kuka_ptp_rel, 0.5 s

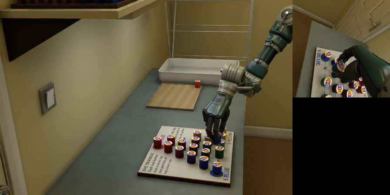R joints 37 12 -20 88 13 -80 15, 665 -114 130, 5 -1 -100, 100 7 5, 24, tips 14 27 124, 23 66 125, 6 67 125, -10 43 56, -22 41 51. Torso joints 791. Base. Camera 1589 511 708, -64 -68 -37, -72 69 -4

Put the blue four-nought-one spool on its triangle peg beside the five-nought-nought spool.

PTP_REL {A1 1.11, A2 1.17, A3 -3.50, A4 -2.42, A5 2.74, A6 3.18, A7 0.76}
GRIP(9.7)
